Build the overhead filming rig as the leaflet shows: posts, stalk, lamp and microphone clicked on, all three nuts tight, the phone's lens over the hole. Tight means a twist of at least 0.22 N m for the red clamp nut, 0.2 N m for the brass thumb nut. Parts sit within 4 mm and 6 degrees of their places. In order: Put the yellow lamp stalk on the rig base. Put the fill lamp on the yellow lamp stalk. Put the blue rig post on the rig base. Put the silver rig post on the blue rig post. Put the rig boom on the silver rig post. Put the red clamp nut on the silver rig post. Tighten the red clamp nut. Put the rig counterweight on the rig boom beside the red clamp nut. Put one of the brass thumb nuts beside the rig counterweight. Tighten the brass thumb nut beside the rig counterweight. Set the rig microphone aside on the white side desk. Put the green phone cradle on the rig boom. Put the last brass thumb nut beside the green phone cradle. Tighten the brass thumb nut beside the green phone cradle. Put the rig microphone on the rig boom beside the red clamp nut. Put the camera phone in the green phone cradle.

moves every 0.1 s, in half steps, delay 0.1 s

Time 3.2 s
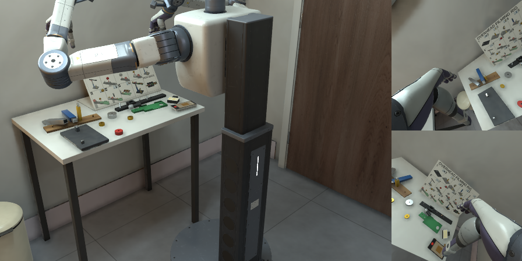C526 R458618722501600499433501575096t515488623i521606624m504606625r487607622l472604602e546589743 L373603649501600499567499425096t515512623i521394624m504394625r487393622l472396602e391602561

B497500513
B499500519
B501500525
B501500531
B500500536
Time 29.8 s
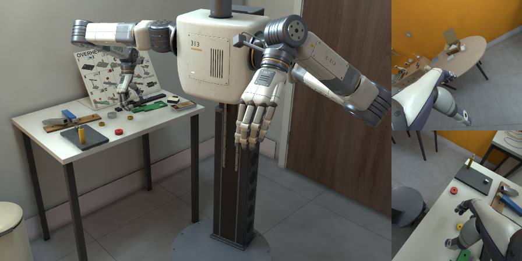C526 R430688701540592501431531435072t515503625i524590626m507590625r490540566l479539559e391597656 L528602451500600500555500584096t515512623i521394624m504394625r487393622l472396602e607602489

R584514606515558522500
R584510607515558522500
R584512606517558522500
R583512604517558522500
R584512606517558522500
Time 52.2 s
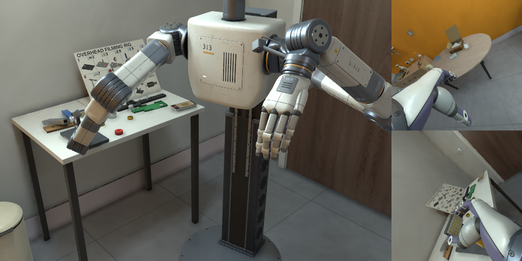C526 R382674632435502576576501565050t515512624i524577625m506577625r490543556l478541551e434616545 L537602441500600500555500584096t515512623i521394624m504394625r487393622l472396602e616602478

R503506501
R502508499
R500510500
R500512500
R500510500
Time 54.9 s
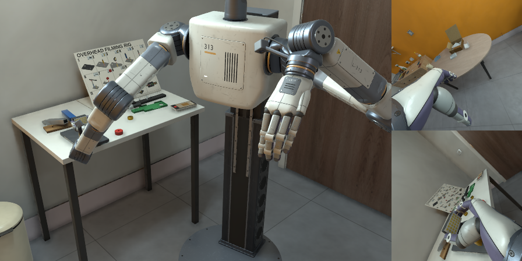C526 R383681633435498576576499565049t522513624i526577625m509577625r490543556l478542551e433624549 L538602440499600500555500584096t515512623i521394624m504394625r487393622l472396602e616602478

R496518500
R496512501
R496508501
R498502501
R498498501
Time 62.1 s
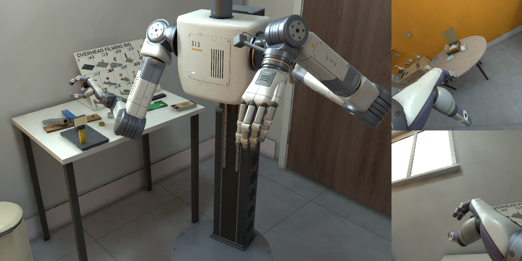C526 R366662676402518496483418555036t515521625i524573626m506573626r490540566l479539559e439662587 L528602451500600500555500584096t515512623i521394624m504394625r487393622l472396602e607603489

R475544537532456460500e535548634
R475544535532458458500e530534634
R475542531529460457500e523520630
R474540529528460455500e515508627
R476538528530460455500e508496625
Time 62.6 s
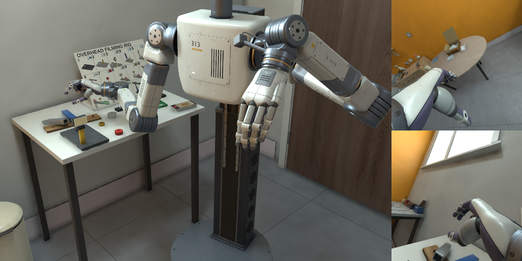C526 R360675684421555473440422518037t515521625i524573625m506573626r490540566l479539559e447674620 L528602451500600500555500584096t515512623i521394624m504394625r487393622l472396602e607603489

R476536528530462455500
R477536525530464453500
R479534523529466451500
R478532521530468453500
R480532520531468452500
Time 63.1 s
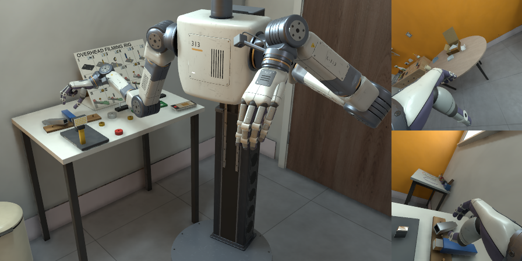C526 R356685690460587471414454477037t515521625i524573625m506573626r490540566l479539559e447670650 L528602451500600500555500584096t515512623i521394624m504394625r487393622l472396602e607603489

R480532520531468452500e458446577
R483528517527470458500e455446562
R486522514523474464500e457450546
R493516509516482475500
R496508506512490485500
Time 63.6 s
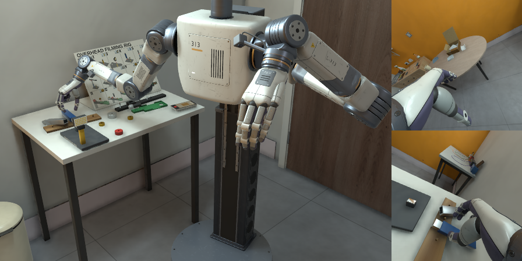C526 R353693695501599488414495449037t515521625i524573625m506573626r490540566l479539559e438657668 L528602451500600500555500584096t515512623i521394624m504394625r487393622l472396602e606603489

R498504501506496493500
R498502501
hold
hold
hold
R502516499500498500500
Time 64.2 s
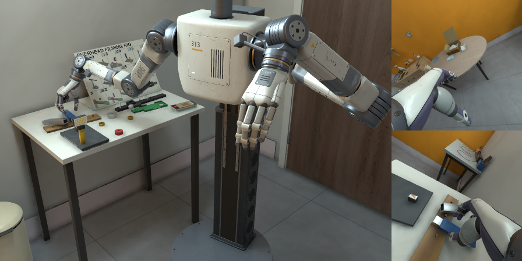C526 R353694696506600492416500446037t515521625i524573625m506573626r490540566l479539559e435654671 L528602451500600500555500584096t515512623i521394624m504394625r487393622l472396602e606603489

R502530499
R501538497
R501534497
R502530499
R502524499
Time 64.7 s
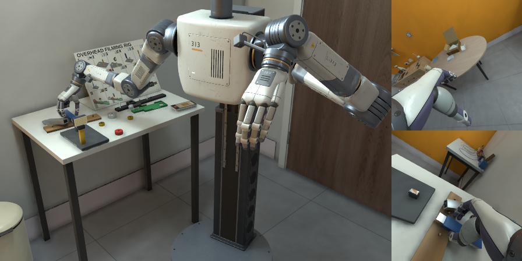C526 R353701695506599492416501445037t515521625i524573625m506573626r490540566l479539559e435654670 L528602451500600500555500584096t515512623i521394624m504394625r487393622l472396602e606603489

hold
hold
R500500500
Rt500506500i500495500m500494500
hold
Rt500506500i500495500m500494500
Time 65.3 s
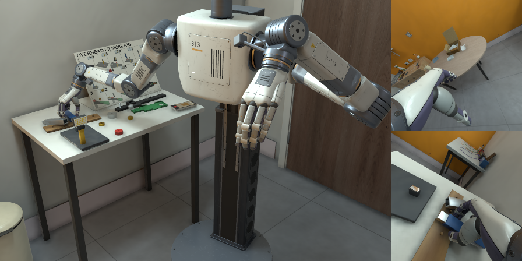C526 R354703695506600492416500445032t515523625i524571626m506570626r490540566l479539559e435655670 L528602451500600500555500584096t515512623i521394624m504394625r487393622l472396602e606603489

Rt500501500i500494500m500494500
Ri500494500m500499500
Rt500508498i500497499m500496498
Rt502521494i499494497m499492496r500500498l500500498
Rt503532489i498489496m499487494r500500497
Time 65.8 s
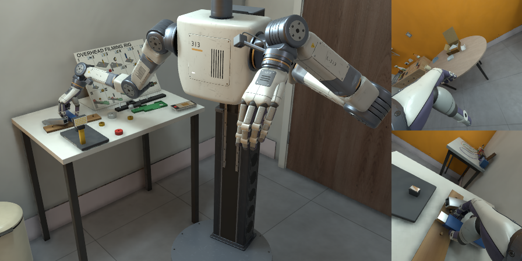C526 R354703695506600492416501446026t515525625i524566626m506566626r490540566l479539559e435655670 L528602451500600500555500584096t515512623i521394624m504394625r487393622l472396602e606603489

R500488500t503533488i498486496m499485494l500500497
R500468500t503531488i498485495r500500497
R500456500r500500497l501500498
R500456500m500484493r500500497l501501498
R500470500r500500497l500501498e497498499
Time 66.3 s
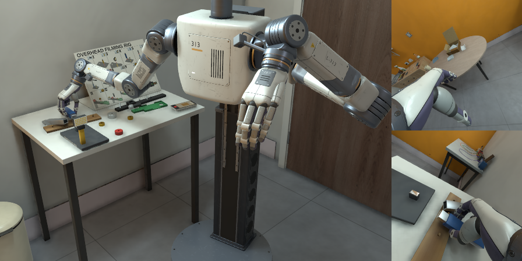C526 R354698695506600492416501446024t515528624i524567625m506566626r490540561l479540556e436654670 L528602451500600500555500584096t515512623i521394624m504394625r487393622l472396602e606603489

R498484501
Rr500501497l500500498
hold
Rl500501498
R500498500501502502500r499501498l500501498
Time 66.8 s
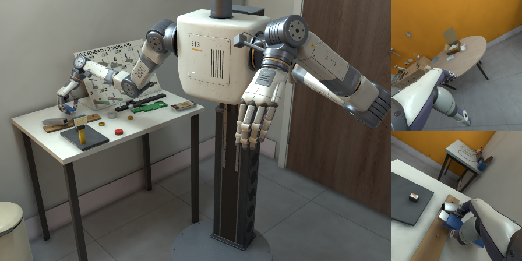C526 R353695695506599492416501446024t515527624i524566625m507566625r490541558l479540553e435654670 L528602451500600500555500584096t515512623i521394624m504394625r487393622l472396602e607603489

R500492500505512507500
R501486502507524512500
R499478503508538523500r500502499
R499472503510548528500
R499470503511552536500
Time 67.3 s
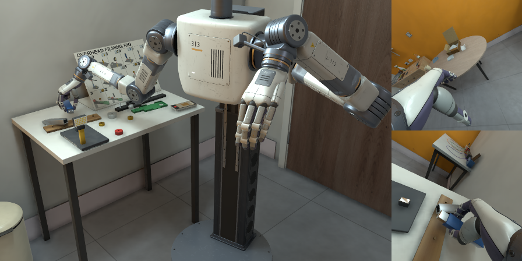C526 R353692696494600497408493463024t515527624i524566625m507566625r490543556l478541551e441660666 L528602451500600500555500584096t515512623i521394624m504394625r487393622l472396602e606603489

R496470501509550541500e538554413
R496474500507544547500e530548403
R493474498503540550500
R494478496500538553500
R493478494499536556500
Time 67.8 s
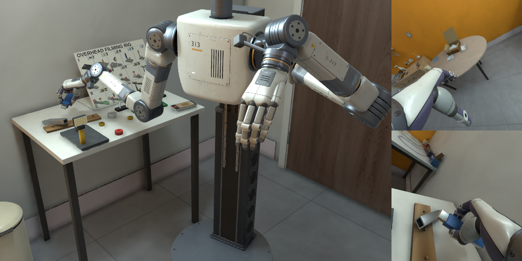C526 R350684697458590511409458500024t515527624i524566625m507566625r490543556l478541551e450672645 L528602451500600500555500584096t515512623i521394624m504394625r487393622l472396602e606603489

R495482491495534555500
R494482489490534555500
R493484488483536553500
R494484485478536551500
R496482482473534548500
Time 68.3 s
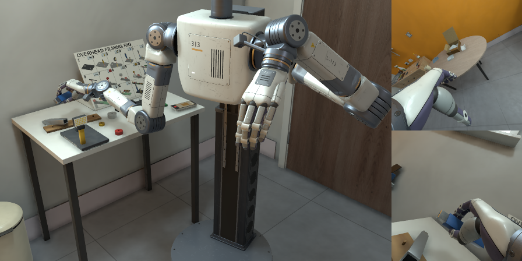C526 R347678695427564523442424529024t516527624i524566625m507566625r490543556l478541551e453676623 L528602451500600500555500584096t515512623i521394624m504394625r487393622l472396602e606603489

R497482480468532546500e501494446
R499482475460526541500e477484427
R503482469452520537500e467478416
R508478463450510531500e464472415
R511476462450500525500e458464415
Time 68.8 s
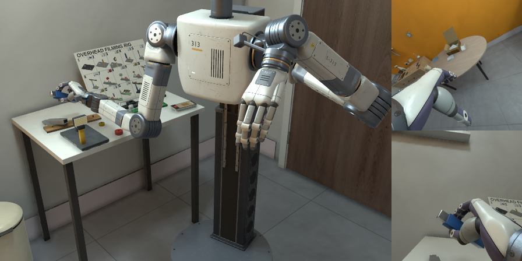C526 R347674688413543524481426564024t516527624i524566625m507566625r490543556l478541551e451673606 L528602451500600500555500584096t515512623i521394624m504394625r487393622l472396602e607603489

R518474457447486518500
R528478454446474509500e445450426
R536482453446466505500e437448444
R540484453448460502500e430450466
R546486457450456503500e429458492
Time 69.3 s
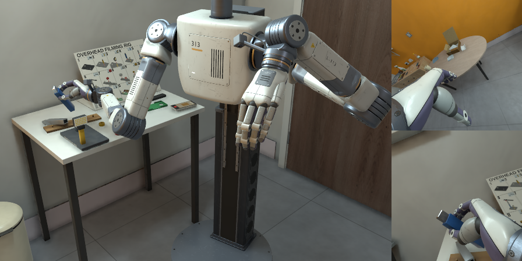C526 R353668676407536490474459588024t515527624i524566625m507566625r490543556l478541551e438662587 L528602451500600500555500584096t515512623i521394624m504394625r487393622l472396602e607603489

R548486463451454505500e432468519
R551488471452454509500e441482537
R551490477454456513500e465502549
R543506484460464513500e493520550
R534522489468472512500e499520543
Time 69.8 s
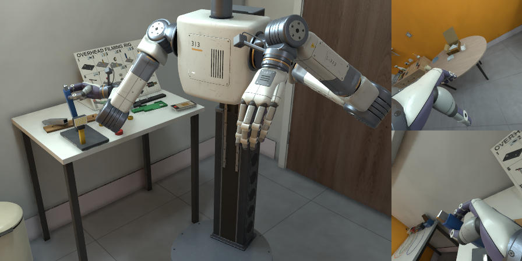C526 R365665666418516445444493582024t515527624i524566625m507566625r490543556l478541551e424655590 L528602451500600500555500584096t515512623i521394624m504394625r487393622l472396602e607603489

R522528496480482509500
R510522498
R503514501
R500508500
R500506500
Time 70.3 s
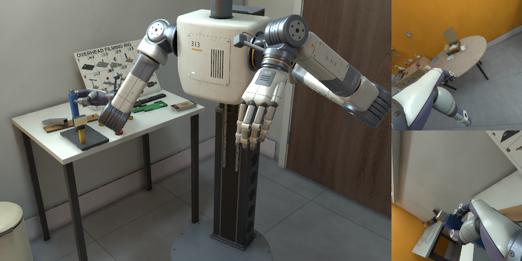C526 R369670664424505436435499576024t515527624i524566625m507566625r490543556l478541551e424659597 L528602451500600500555500584096t515512623i521394624m504394625r487393622l472396602e606603489

R500506500
hold
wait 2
R500500500t504530488
R498504501498498501500
R499508503494496502500
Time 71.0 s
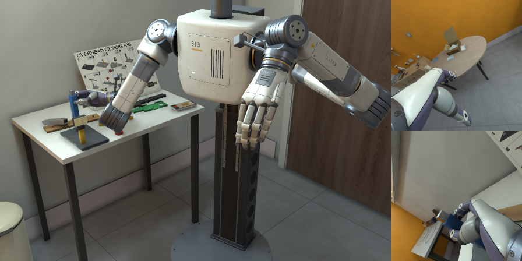C526 R369671664424505435435499576024t515527624i524566625m507566625r490543556l478541551e425659597 L528602451500600500555500584096t515512623i521394624m504394625r487393622l472396602e606603489

R499506503494496502500
R499506503
R500508500
R500510500500498500500
R500512500
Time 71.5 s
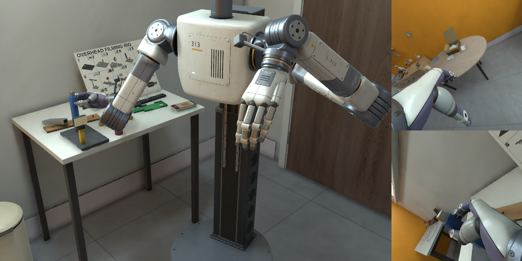C526 R369673665425502434434500575024t516527624i524566625m507566625r490543556l478541551e425660599 L528602451500600500555500584096t515512623i521394624m504394625r487393622l472396602e606603489

R500514500
R500514500
R500512500
R500512500
R502512499500498500500
